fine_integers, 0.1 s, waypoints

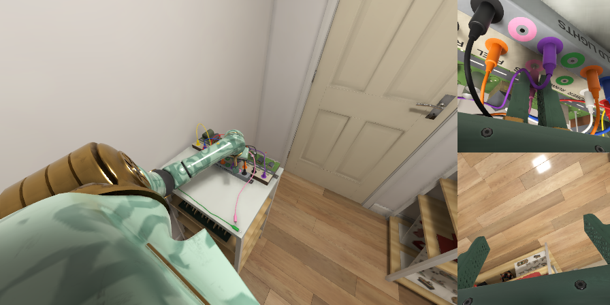R 294 -398 420, 0 0 -100, 0 100 0, 110. L 490 483 60, 36 32 -88, -62 79 3, 11. Base. Head 50 42. Camera 95 64 621, 48 57 -67, 77 -64 0
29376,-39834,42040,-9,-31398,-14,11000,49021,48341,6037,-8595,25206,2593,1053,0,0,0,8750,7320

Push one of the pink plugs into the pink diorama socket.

29374,-39854,41998,-5,-31413,1,11000,48898,48281,5906,-8584,25229,2601,19,-20,13,3,8674,7330
